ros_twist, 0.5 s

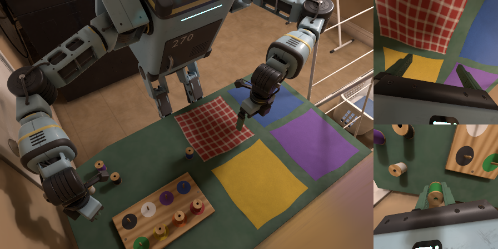R 432 -607 886, 0 0 -100, 91 41 0, 29. L 465 11 923, 0 0 -100, 0 100 0, 110. Base. Camera 771 -491 1645, -48 33 -81, 57 82 0

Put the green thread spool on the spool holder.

right_twist: {linear: {x: 0.067, y: 0.033, z: 0.001}, angular: {x: 0.00, y: 0.00, z: 0.62}}
right_gripper: {position: 0.027}
left_twist: {linear: {x: 0.000, y: 0.000, z: 0.000}, angular: {x: 0.00, y: 0.00, z: 0.00}}
left_gripper: {position: 0.110}
cmd_vel: {linear: {x: 0.000, y: 0.000}, angular: {z: 0.000}}
